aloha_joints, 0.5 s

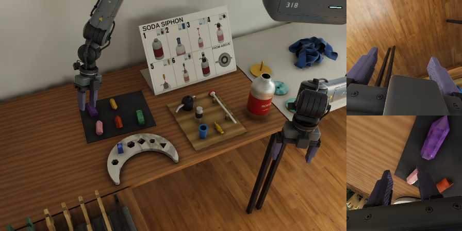R joints 30 99 -98 76 1 16 29, 229 -775 873, 40 -11 -91, -77 50 -39, 45. L joints 23 -4 -50 93 37 -109 15, 448 -44 940, 12 -3 -99, -1 -100 3, 94. Torso joints 503. Base. Camera 1109 -351 1781, -69 -7 -72, -10 99 0
[0.398, -0.064, -0.881, 1.630, 0.640, -1.898, 0.254, 1.00, 0.522, 1.722, -1.706, 1.328, 0.024, 0.287, 0.513, 0.47, 0.503, 0.000, 0.000, 0.000]

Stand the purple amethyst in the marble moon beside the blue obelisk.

[0.398, -0.063, -0.881, 1.631, 0.640, -1.899, 0.254, 1.00, 0.509, 1.594, -1.787, 0.983, -0.046, 0.748, 0.949, 0.50, 0.503, 0.000, 0.000, 0.000]
